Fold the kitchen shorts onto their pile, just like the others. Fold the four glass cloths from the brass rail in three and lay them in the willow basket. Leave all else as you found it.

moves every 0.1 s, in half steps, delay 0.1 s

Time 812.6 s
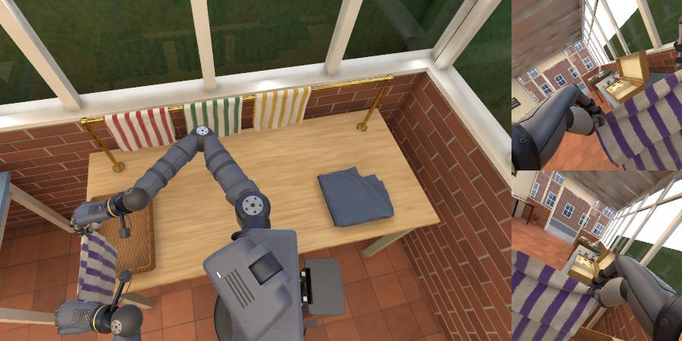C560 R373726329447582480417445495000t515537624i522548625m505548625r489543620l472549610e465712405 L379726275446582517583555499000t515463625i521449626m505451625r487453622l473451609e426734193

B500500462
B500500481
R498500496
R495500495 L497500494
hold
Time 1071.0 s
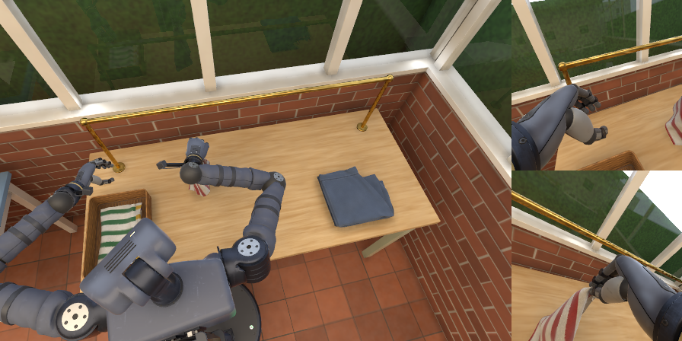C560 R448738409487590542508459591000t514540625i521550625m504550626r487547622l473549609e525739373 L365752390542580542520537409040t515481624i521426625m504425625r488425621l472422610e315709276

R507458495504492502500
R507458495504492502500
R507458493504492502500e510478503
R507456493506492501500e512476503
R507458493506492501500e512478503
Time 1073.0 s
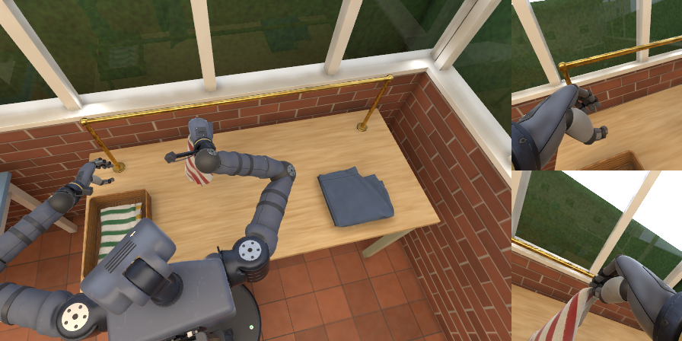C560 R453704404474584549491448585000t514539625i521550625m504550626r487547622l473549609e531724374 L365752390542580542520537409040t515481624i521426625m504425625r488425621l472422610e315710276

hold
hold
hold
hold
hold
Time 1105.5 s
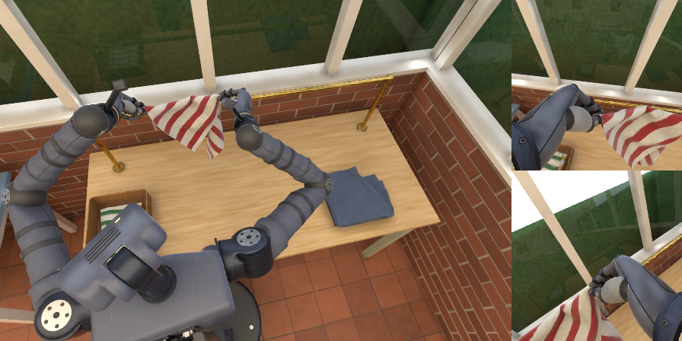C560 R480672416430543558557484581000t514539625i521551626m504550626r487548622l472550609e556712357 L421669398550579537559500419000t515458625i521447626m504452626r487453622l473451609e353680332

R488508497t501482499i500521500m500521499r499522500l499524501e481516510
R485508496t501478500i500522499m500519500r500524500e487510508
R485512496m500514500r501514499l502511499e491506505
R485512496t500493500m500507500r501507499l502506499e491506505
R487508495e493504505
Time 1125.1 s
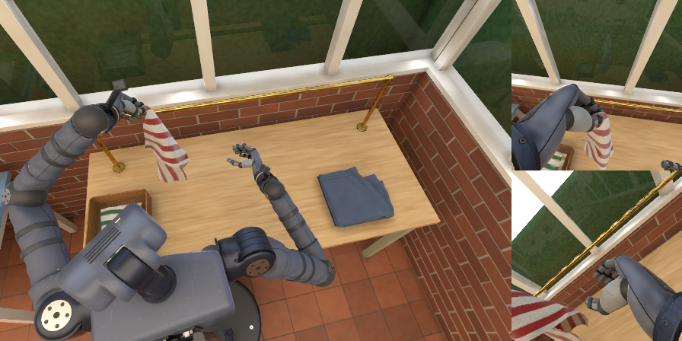C560 R486730398408521533534500594040t515519624i521575625m504574625r488575621l473576609e562750295 L421669398550579537559500419000t515458625i521447626m504452626r487453622l473451609e353680332

hold
L500500502498502504500
L500500504499504508500
L502500504499504512500e504482500
L505500505498506516500
L505500507498508518500
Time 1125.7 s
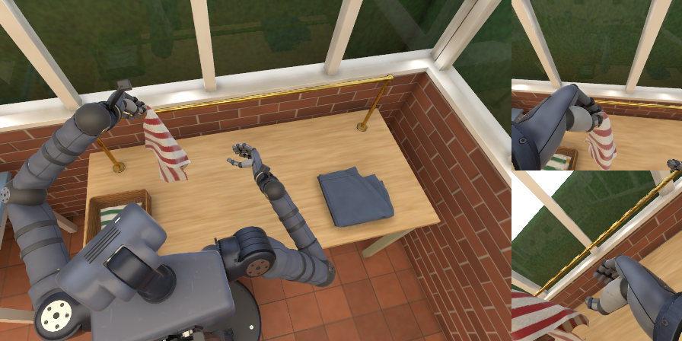C560 R486729398408521533534500594040t515519624i521575625m504574625r488575621l473576609e562750295 L422669399543584534555505417000t515458625i521447626m504452626r487453622l473451609e354676332

L505500507498510520500
L505500507499510522500
L507500507499510524500
L507500509499510524500
L507500507499510522500e512468497
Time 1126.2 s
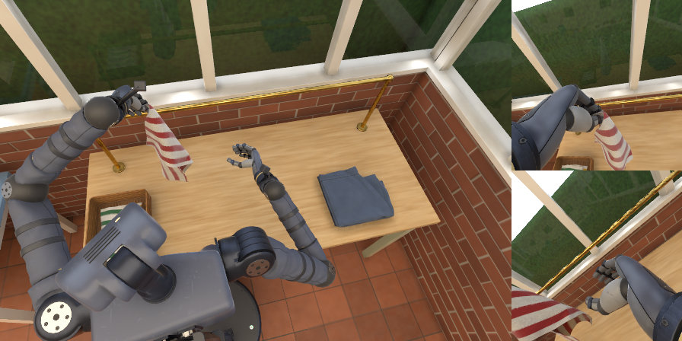C560 R486730398408521533534500594040t515519624i521575625m504574625r488575621l473576609e561750295 L422670401528591529546514412000t515458625i521447626m504452626r487453622l473451609e359672333

L507500507499510522500e509460491
L503500508499508522500e511468495
L505500507499510522500e516478500
L507500507499510522500
L507500507499510522500
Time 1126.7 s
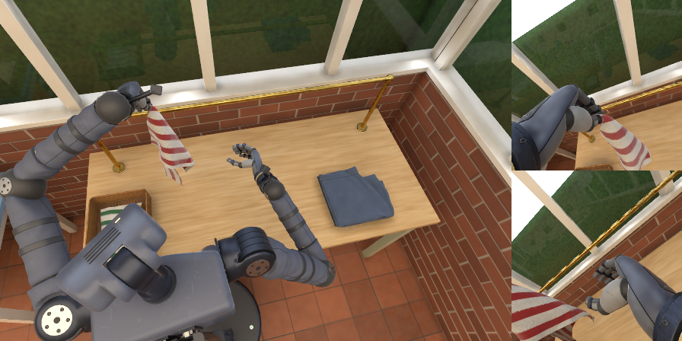C560 R486730398408521533534500594040t515519624i521575625m504574625r488575621l473576609e562750295 L424670403509596526533521408000t515457625i521447626m504452626r487453622l473451609e362664332

L507502507499510524500
L505502507499510524500
L507500505499510522500
L505502507497508523500
L507502507495508523500
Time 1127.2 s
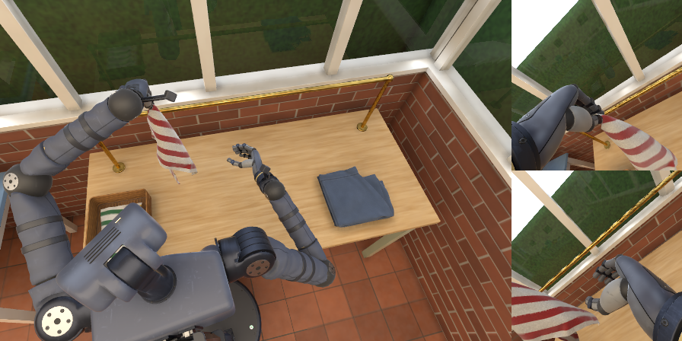C560 R486729398408521533534500594040t515519624i521575625m504574625r488575621l473576609e562750295 L424671405490597523520525405000t515457624i521447626m504452626r487453622l473451609e367661333

L507502507493506523500
L507502507492506521500
L507502507490504521500
L505502507491504523500
L505500507491504523500
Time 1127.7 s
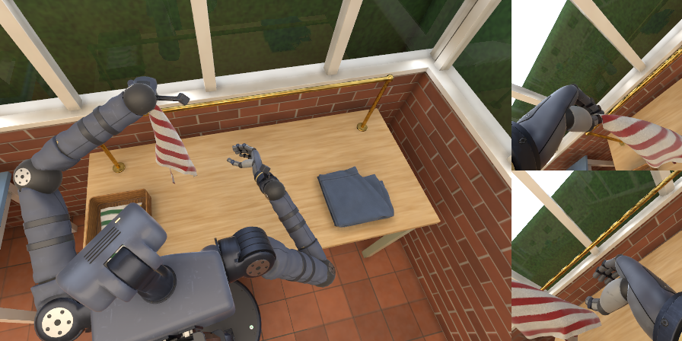C560 R486730398408521533534500594040t515519624i521575625m504574625r488575621l473576609e562750295 L425671407471594516510520403000t515457624i521447626m504452626r487453622l473451609e376657334

L505502509491504523500
L507502507491506523500
L507502507490506521500
L505502507490504521500
L505504507491504523500
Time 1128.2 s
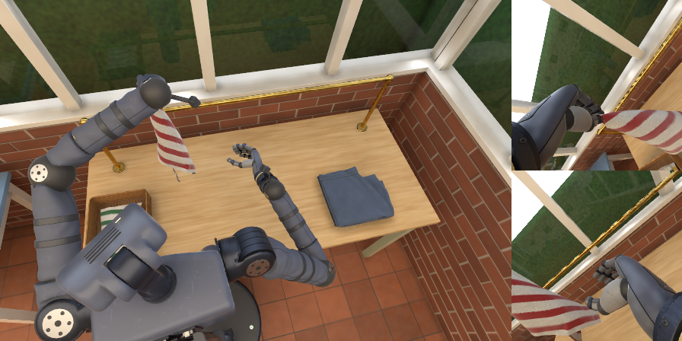C560 R486730398408521533534500594040t515519624i521575625m504574625r488575621l473576609e562750295 L426672409455588510503513401000t515457624i521447626m504452626r487453622l473451609e386655335

L507504507491504523500
L507502507491506523500
L505502507491506523500
L505504505490504521500
L505504505490504521500
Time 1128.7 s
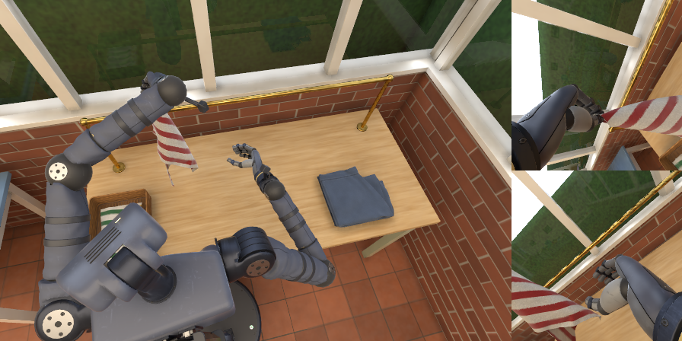C560 R486730398408521533534500594040t515519624i521575625m504574625r488575621l473576609e562750295 L427673411436576504497503400000t515457624i521447626m504452626r487453622l473451609e395654336

L505504507491504523500
L505502505492504521500
L504502503492504517500
L502502504493504513500
L500502502497502508500
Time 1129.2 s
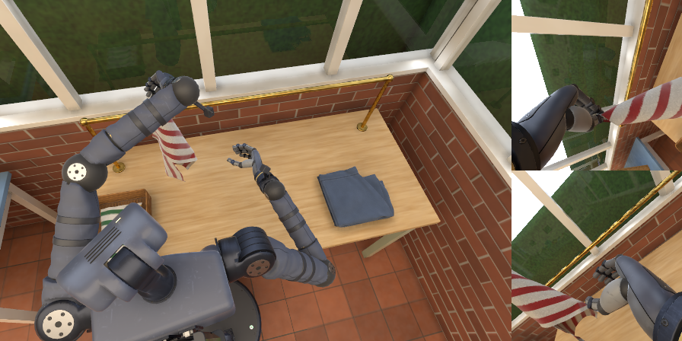C560 R487730398408520533534500594040t515519624i521575625m504574625r488575621l473576609e562750295 L428673412425566502494495400000t515457624i521447626m504452626r487453622l473451609e403655336

L500500502498502504500
L500500500
hold
hold
hold
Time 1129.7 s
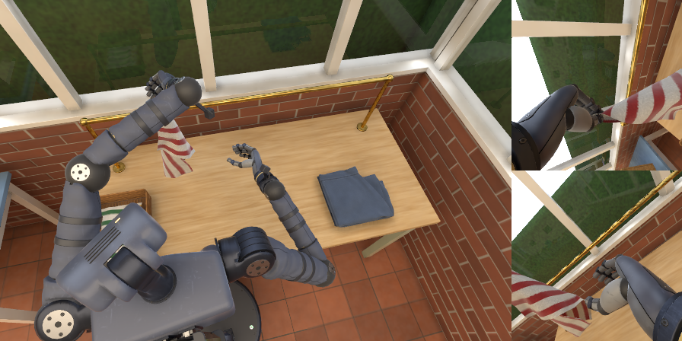C560 R486730398408521533534500594040t515519624i521575625m504574625r488575621l473576609e562750295 L428673412423564502493494400000t515457624i521447626m504452626r487453622l473451609e404655336

hold
hold
hold
hold
hold
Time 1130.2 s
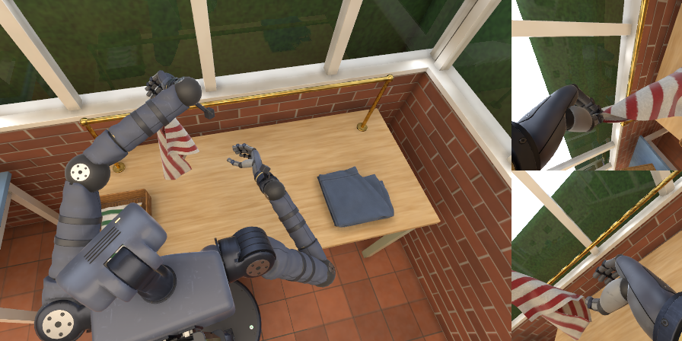C560 R486730398408521533534500594040t515519624i521575625m504574625r488575621l473576609e562750295 L428673412423564502493494400000t515457624i521447626m504452626r487453622l473451609e404655336

hold
hold
hold
hold
hold
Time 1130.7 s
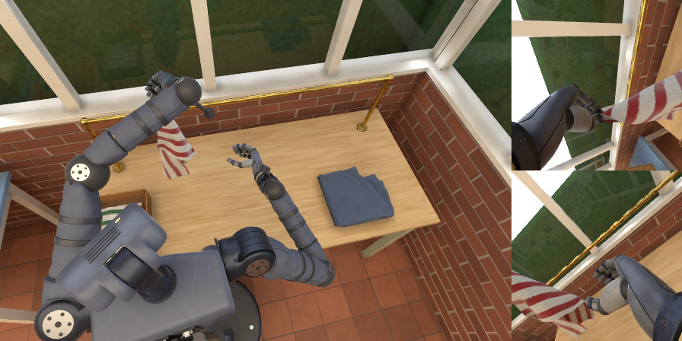C560 R486730398408521533534500594040t515519624i521575625m504574625r488575621l473576609e562750295 L428673412423564502493494400000t515457624i521447626m504452626r487453622l473451609e404655336

hold
hold
hold
hold
hold
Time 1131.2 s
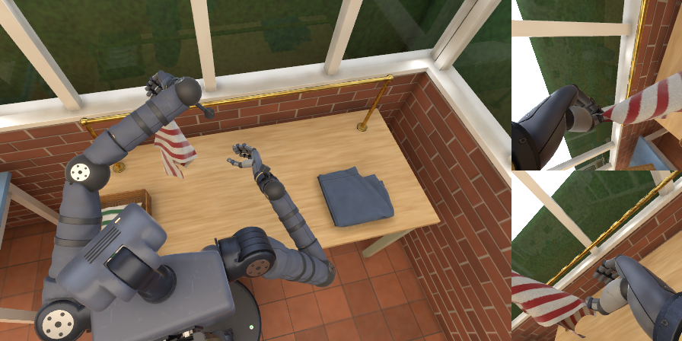C560 R486730398408521533534500594040t515519624i521575625m504574625r488575621l473576609e562750295 L428673412423564502493494400000t515457624i521447626m504452626r487453622l473451609e404655336

hold
hold
hold
hold
hold
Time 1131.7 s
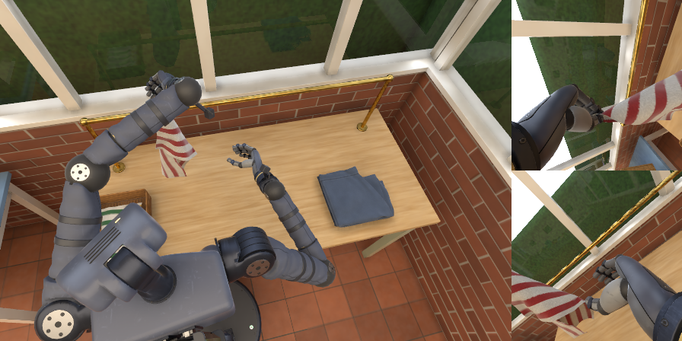C560 R486730398408521533534500594040t515519624i521575625m504574625r488575621l473576609e562750295 L428673412423564502493494400000t515457624i521447626m504452626r487453622l473451609e404655336

hold
hold
hold
hold
hold
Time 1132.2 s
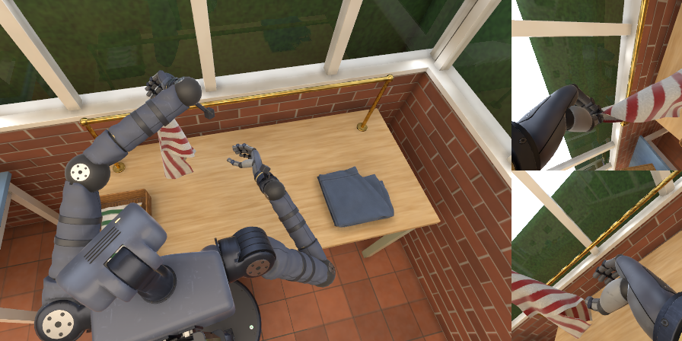C560 R486730398408521533534500594040t515519624i521575625m504574625r488575621l473576609e562750295 L428673412423564502493494400000t515457624i521447626m504452626r487453622l473451609e404655336

hold
hold
hold
hold
hold
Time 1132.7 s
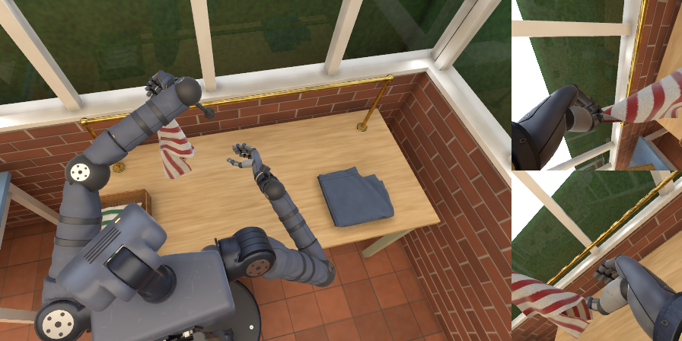C560 R486730398408521533534500594040t515519624i521575625m504574625r488575621l473576609e562750295 L428673412423564502493494400000t515457624i521447626m504452626r487453622l473451609e404655336

hold
hold
hold
hold
hold
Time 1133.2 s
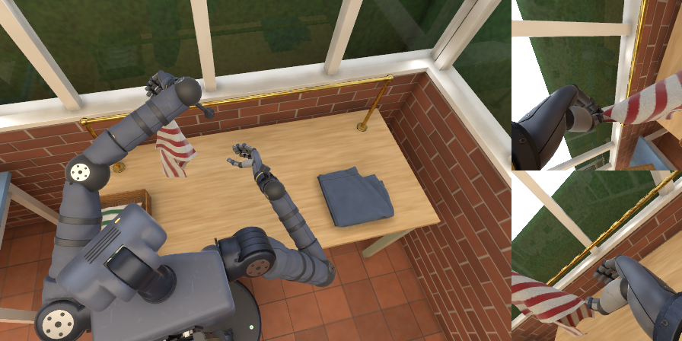C560 R486730398408521533534500594040t515519624i521575625m504574625r488575621l473576609e562750295 L428673412423564502493494400000t515457624i521447626m504452626r487453622l473451609e404655336

hold
hold
hold
hold
hold
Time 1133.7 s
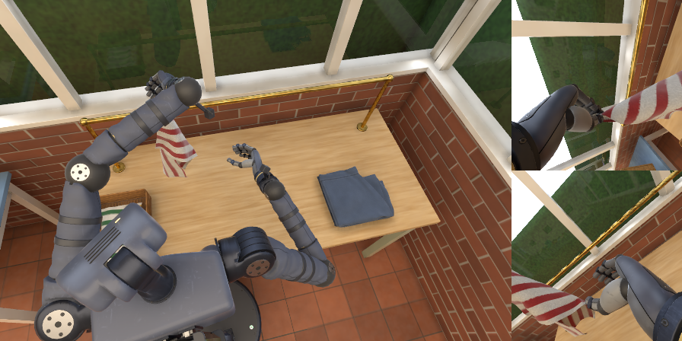C560 R486730398408521533534500594040t515519624i521575625m504574625r488575621l473576609e562750295 L428673412423564502493494400000t515457624i521447626m504452626r487453622l473451609e404655336

hold
hold
hold
hold
hold
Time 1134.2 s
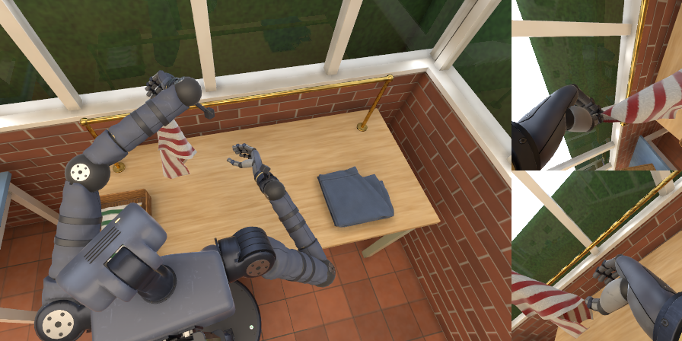C560 R486730398408521533534500594040t515519624i521575625m504574625r488575621l473576609e562750295 L428673412423564502493494400000t515457624i521447626m504452626r487453622l473451609e404655336

hold
hold
hold
hold
hold
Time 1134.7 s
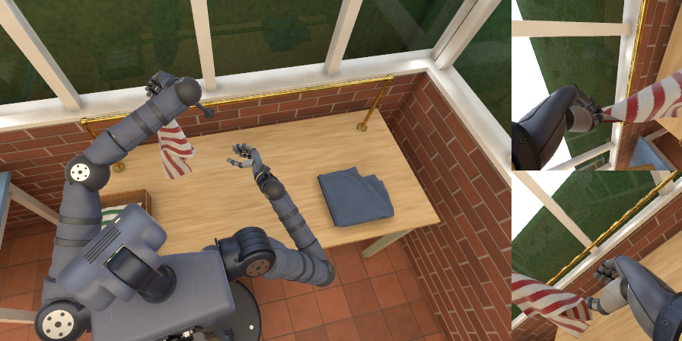C560 R486730398408521533534500594040t515519624i521575625m504574625r488575621l473576609e562750295 L428673412423564502493494400000t515457624i521447626m504452626r487453622l473451609e404655336

hold
hold
hold
hold
hold
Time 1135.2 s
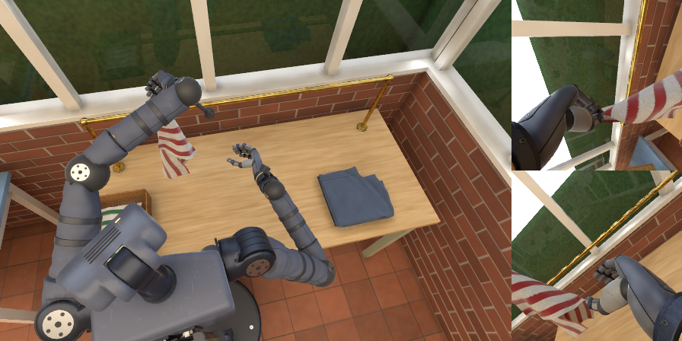C560 R486730398408521533534500594040t515519624i521575625m504574625r488575621l473576609e562750295 L428673412423564502493494400000t515457624i521447626m504452626r487453622l473451609e404655336

hold
hold
hold
hold
hold
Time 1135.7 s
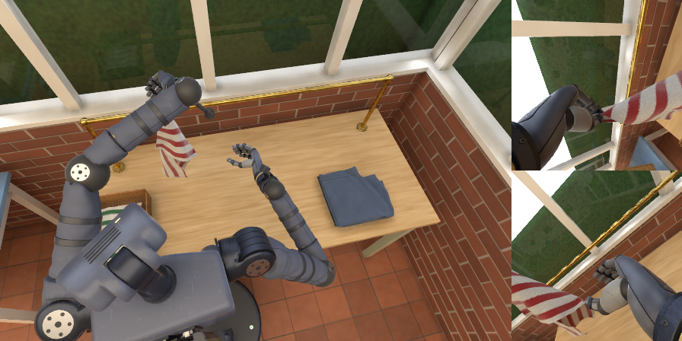C560 R486730398408521533534500594040t515519624i521575625m504574625r488575621l473576609e562750295 L428673412423564502493494400000t515457624i521447626m504452626r487453622l473451609e404655336

hold
hold
hold
hold
hold
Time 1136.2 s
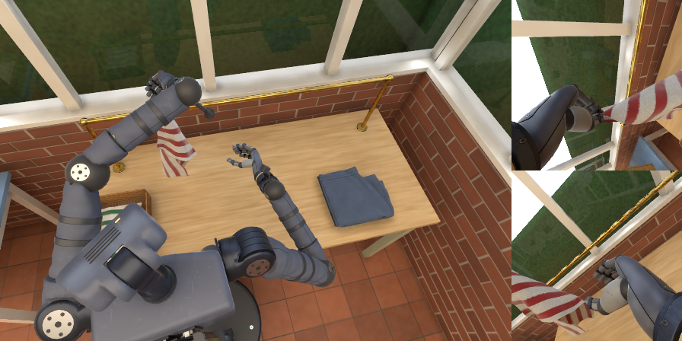C560 R486730398408521533534500594040t515519624i521575625m504574625r488575621l473576609e562750295 L428673412423564502493494400000t515457624i521447626m504452626r487453622l473451609e404655336

hold
hold
hold
hold
hold
